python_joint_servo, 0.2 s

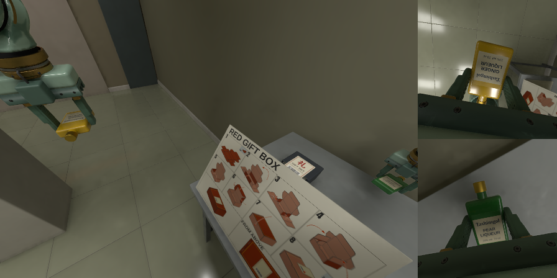R joints 108 84 -117 63 116 -81 81, 403 -707 80, 4 -14 -99, -97 -22 -1, 58. L joints 134 53 -101 102 149 -124 111, 492 289 347, 13 5 -99, 34 -94 -1, 58. Torso joints 270. Base. Camera 180 -9 534, 76 -7 -65, -9 -100 0
right.servo_j([1.894, 1.459, -2.042, 1.106, 2.024, -1.415, 1.409])
right.gripper.move(0.058)
left.servo_j([2.347, 0.923, -1.758, 1.779, 2.595, -2.157, 1.937])
left.gripper.move(0.058)
torso.move(0.270)
base.move(0.000, 0.000, 0.000)

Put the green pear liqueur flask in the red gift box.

right.servo_j([1.985, 1.525, -1.960, 1.221, 1.997, -1.593, 1.424])
right.gripper.move(0.047)
left.gripper.move(0.047)
